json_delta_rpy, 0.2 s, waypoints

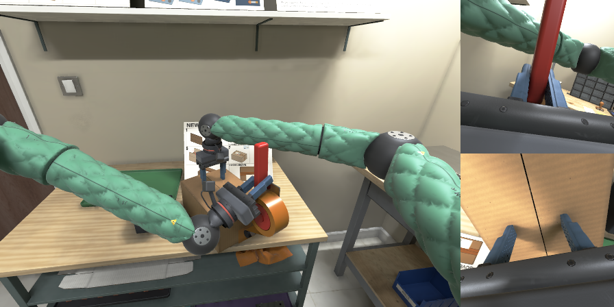R 826 76 137, 0 0 -100, -58 81 0, 69. L 625 -78 272, 56 -74 38, -82 -57 7, 22. Base. Camera 155 2 573, 90 1 -44, 2 -100 0

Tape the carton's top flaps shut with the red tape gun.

{"right": {"position": {"x": 0.1, "y": 0.9, "z": -5.6}, "rotation": {"roll": -0.1, "pitch": -0.1, "yaw": -0.1}, "grip": 0.64}, "left": {"position": {"x": 1.6, "y": 1.8, "z": 0.7}, "rotation": {"roll": -0.1, "pitch": 0.1, "yaw": 0.0}, "grip": 0.00}}
